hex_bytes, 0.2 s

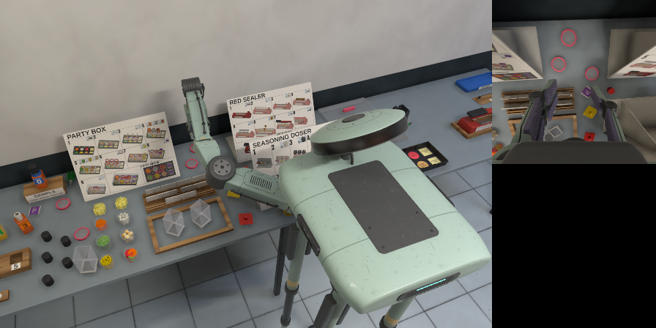R -195 1100 1246, 3 99 12, 95 -6 31, 58. Base. Camera 2107, 0 72 69, 100 0 0

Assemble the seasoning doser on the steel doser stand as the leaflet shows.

80080080080080080083680B95C806
